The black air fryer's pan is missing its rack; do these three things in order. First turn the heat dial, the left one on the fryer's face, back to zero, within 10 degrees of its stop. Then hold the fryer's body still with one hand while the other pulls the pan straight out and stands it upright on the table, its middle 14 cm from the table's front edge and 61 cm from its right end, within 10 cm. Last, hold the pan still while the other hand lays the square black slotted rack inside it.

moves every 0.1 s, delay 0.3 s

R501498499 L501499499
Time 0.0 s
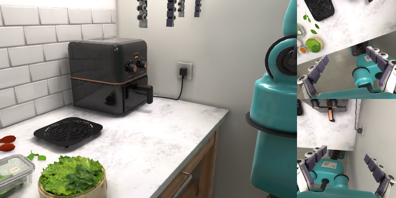C519 R544501533500600500565500576116e632436472 L507509442500600500565500576116e599436388

hold
L501501499
Re499506501 L501504500e499506501
Re499511501 L501508500e499510501
R501498500e499515501 L501511500e499515500
Re498516501 L501513499e499516500
Re498519501 L502516499e499518500
Re498521502 L502519499e499520500
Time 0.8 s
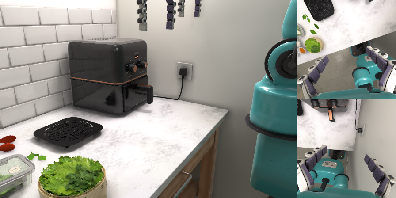C519 R544501533500600500565500576116e632439472 L507512442500600500565500576116e599439388

Re497523502 L501521499e499522501
Re497524502 L501522500e498523501
Re496525503 L501523500e498524501
Re496525503 L501523500e499524501
Re495525504 L501524499e499524501
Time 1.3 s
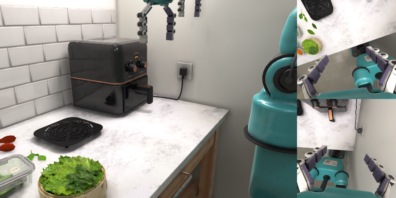C519 R544501533500600500565500576116e632448472 L507521442500600500565500576116e599448388

Re495525504 L501523499e499524501
Re494526504 L501523499e499524501
Re493526505 L501521499e499524501
Re492526506 L501520500e499524500
Re492524505 L501518500e499522500
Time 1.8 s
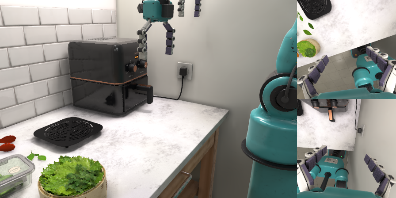C519 R544501533500600500565500576116e630460474 L507533442500600500565500576116e599459388

R502500499e493520505 L501515500e499518501
Re494516504 L501512499e499514501
Re495513504 L501510499e499511501
L501507499e499508501
hold
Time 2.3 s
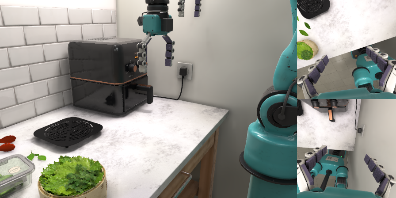C519 R544501533500600500565500576116e627470476 L507541442500600500565500576116e599469388

hold
hold
L501500502500501502460
L501501504500501504460
L500502509500503507460
L500502514501504510460
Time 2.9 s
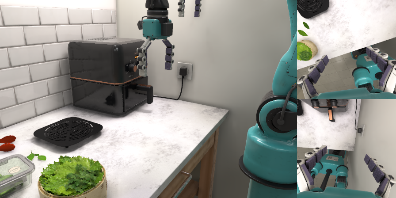C519 R545501533500600500565500576116e626472476 L507543442500600500565500576116e599471388

L499503519501506514480
L499504523501507517500
L498504526501508519500
L498504528501509520500
L497504529501509520500
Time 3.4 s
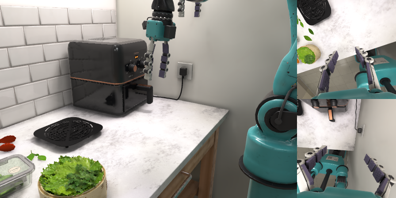C519 R544501533500600500565500576116e626472476 L506545448485599501569510572058e602472384

L498504529502509520500
L498504528502509520500
L498504528502509520500
L498504528501509520500
L498504529501509520500
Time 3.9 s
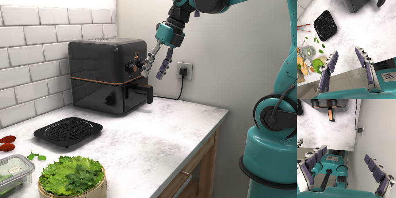C519 R545501533500600500565500576116e626472476 L504548461456589505571532562058e601473378

L498504529501509520500
L499503528501509520500
L499503528501509520500
L499503528501509520500
L498504528501509520500
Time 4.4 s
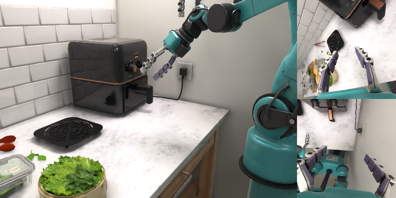C519 R545501533500600500565500576116e626472476 L503550475431571514566554553058e596472379

L499504529502509520500
L499503529502509520500
L499503528501509520500
L499503528500509520500
L499503528501509520500
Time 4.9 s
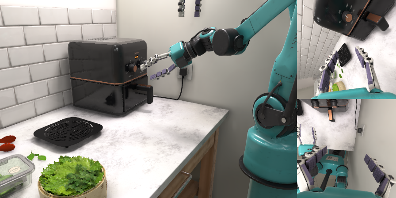C519 R545501533500600500565500576116e626472476 L502552488415545526552572546058e588470393

L499503528501509519500
L499503527501508518500
L499503523501507516500
L500503518500506513500
L500501512500504509500
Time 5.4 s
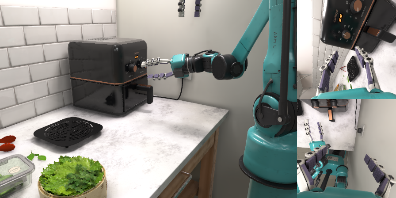C519 R545501533500600500565500576116e626472476 L501554501409516539532586540058e579473418

L500500508500502506500
hold
hold
hold
hold
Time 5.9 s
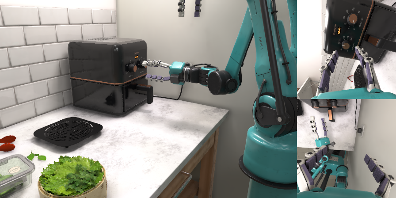C519 R545501533500600500565500576116e626472476 L500556509411501545520590539058e574478431

hold
hold
L501497498
hold
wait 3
L496498501
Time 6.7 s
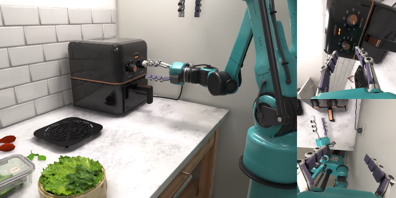C519 R545501533500600500565500576116e626472476 L500555509411500545520590539058e575477430

L490498504
L482498508500501501500
L476498511
L474498511
L476498511501500500500
L482498508
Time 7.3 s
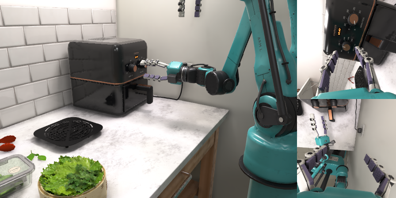C519 R545501533500600500565500576116e626472476 L496555511411500545520590539058e572478432

L489498505
L495499502
hold
hold
L501498499500500500460
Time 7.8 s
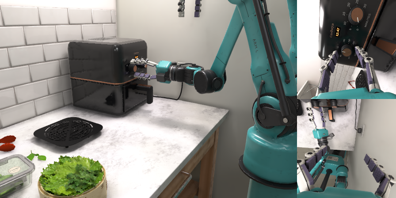C519 R545501533500600500565500576116e626472476 L487555515411500546520590539058e568480434

L501498499500500500460
L501498499500500500460
L500498499500500500460
L500498499500500500460
hold
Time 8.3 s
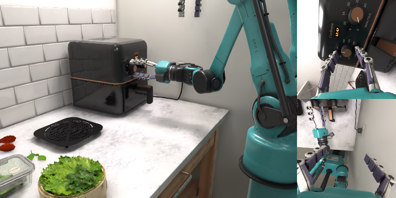C519 R545501533500600500565500576116e626472476 L487555515411500546520590539041e568480434

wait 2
L500498498502500500500
L500498498509500496500
L500498498519500491500
L500497498532500484500
L500497498542500478500
L500497498548500475500
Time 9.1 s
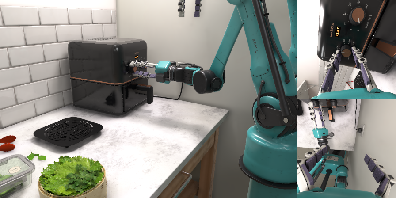C519 R545501533500600500565500576116e626472476 L487555515411500546524585548037e568480434

L500497498550500474500
L500497498550500474500
L500497498550500474500
L500497498550500474500
L500497498551500474500
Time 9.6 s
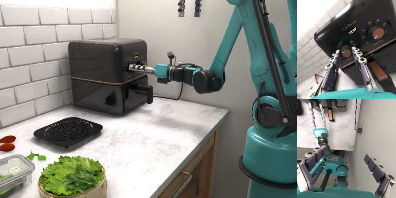C519 R545501533500600500565500576116e626472476 L487556515411500545544520587037e568480434

L500497498551500474500
L500497497550500475500
L499497497542500479500
L499497497532500484500
L499497497519500491500
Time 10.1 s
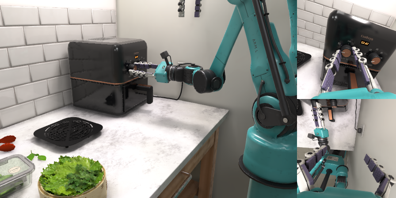C519 R545501533500600500565500576116e626472476 L487556516411500546535437569037e569480434

hold
hold
L499498497502499500500
hold
hold
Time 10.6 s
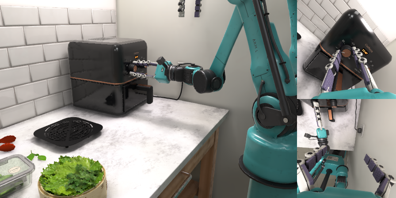C519 R545501533500600500565500576116e626472476 L487555516411500546525416548037e569480433

R500498498500500500460 L499498497502500500519
R500498498500500500460
R500498498500500500460
R500499498500500500460
R501499499500500500480 L501498500
hold
R501498499 L502498499
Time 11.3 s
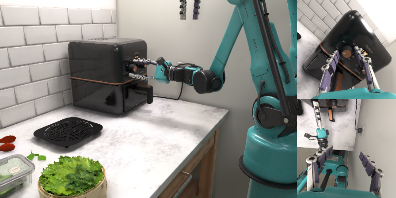C519 R544501533500600500565500576076e626472476 L486555515411499546525415547056e568480434

L504498497
L507498495
L511494492499500498500
L514488489499501496500
L514478486498503493500
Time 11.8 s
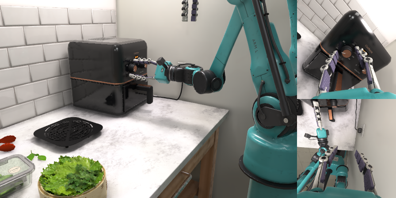C519 R545501533500600500565500576060e626472476 L487555515411499546525415547056e569480433

L511469483497504491500
L504459482496506487500
L499451482496507485500
L495446483495508483500
R500499499 L493445485495509482460
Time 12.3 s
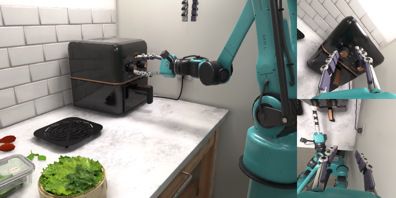C519 R545501533500600500565500576060e626472476 L492547510413510549518415549056e579471411

R498503499501500501500 L490449490495509482460
R494508498501499501500 L487456497496509482460
R488517496502498502500 L483467507495509482460
R481525495503497504500 L480477516495509482474
R474536492504496505500 L478487523495509482500
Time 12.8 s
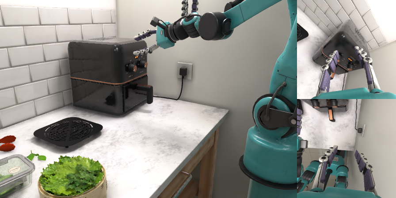C519 R544502533500600500565500576060e626472476 L489525503427538557499417556038e595471384

R468543490504495506500 L477492527495509482500
R465548489505495507500 L476495529495509482500
R464550488505494507500 L476497529495508482500
R466551488505494507500 L478499527496507483500
R468552488505494508500 L480500523496507485500
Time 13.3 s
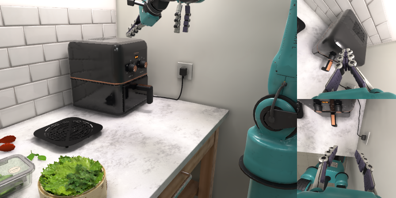C519 R533518530493600505560500580060e628471473 L479517512451562561484425564000e583470399

R471554487505495508500 L483503518497505489500
R474555487505495509500 L486506514498504492500
R478556487505495509500 L491510509
R482555487505494509500 L493511506500501498500
R486548488504495507500 L495510503
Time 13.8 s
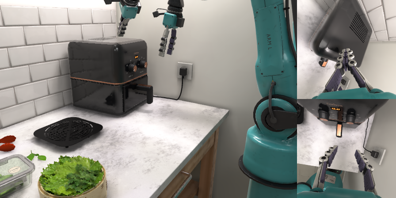C519 R517543524481597512553500585060e626472472 L469518523474575560474434571000e565474414

R489540490503496506500 L496508502
R492528493502497504500 L498506501
R495518496501498503500 L499504501
R497508498
hold
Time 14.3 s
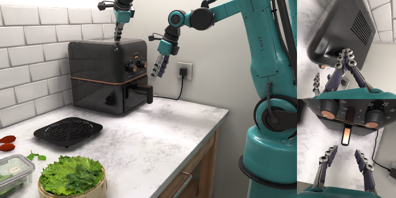C519 R509566519468593517546500589060e622473472 L466523526477576561473435571000e562476417

R500499500500500500500
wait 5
R500498500
hold
hold
hold
R499503501
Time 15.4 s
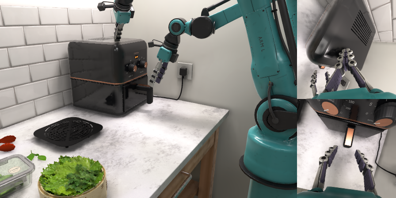C519 R508569518466593517545500589060e621473472 L466523526477576561473435571000e562476417

R498507502
R495515504 L499505501
R492522505 L499506501
R489529506
R488532506 L499507501
R489530506
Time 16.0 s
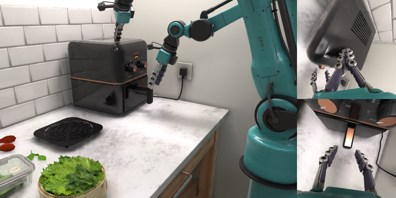C519 R507574520466593517545500589060e618474474 L466523526477576561473435571000e562476417

R491526505
R493519504
R495513503
hold
hold
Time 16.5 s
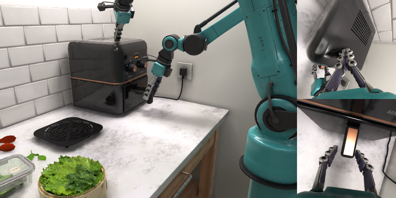C519 R502588522466593517545500589060e607479478 L466523526477576561473434571000e562476417

hold
R500499500500500500460
R500499500500500500460
R500499500500500500460
R500499500500500500460
R500499500500500500490 L499508501
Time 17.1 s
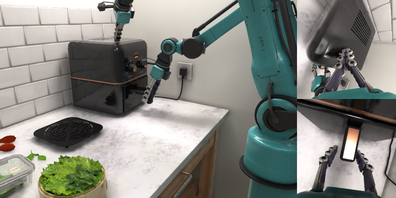C519 R501589522466593517545500589054e606480479 L466523526477575561473434570000e562476417

R500499500500500500490
R500499500500500500490
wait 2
R502499499
R506499497
R512499494
R520499489
R528498485
R535498482
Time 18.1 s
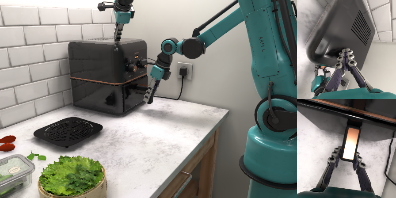C519 R502590522466592518545500589032e607479478 L466523525477575561473434570000e562475417

R539498480
R540499479
R543499477
R544499477
R544498477500500500500
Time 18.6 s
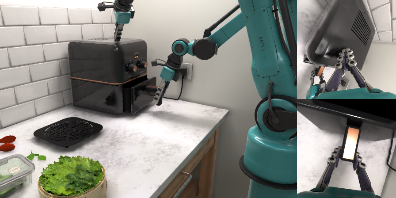C519 R516590515466593517545500589032e618474473 L466523525476575561473434570000e562476417

R544498478
R544498478
R544498477
R543498477
R539498479
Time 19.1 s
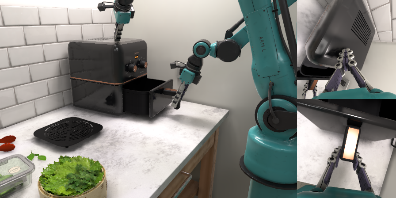C519 R536590505467593517545500589032e635470467 L466523525476575561473434570000e562476417

R534498483
R526498487
R518498491
R510498494
hold
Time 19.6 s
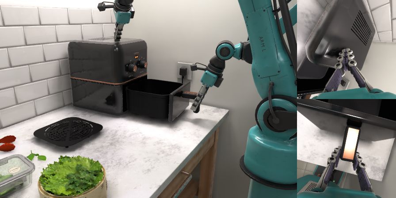C519 R554590495467593517545500589032e653470461 L466523525476575561473434570000e562476417

hold
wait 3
R500497500
R500496500
hold
hold
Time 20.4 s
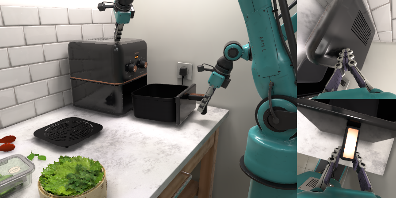C519 R558590494467593517545500589032e656470460 L466523525476575561473434570000e562476417

hold
R499498498500499501500
R499498496500496501500
R499497492501492501500
R500497489501489501500
R499497485501485502500
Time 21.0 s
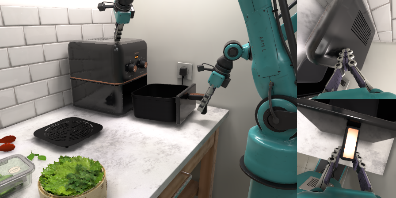C519 R558590493467593516544500590032e656470460 L466523525476575561473434570000e562476417

R499497483500482502500
R497498481500480502500
R494498480500479501500
R490498479500479501500
R486498479500479501500
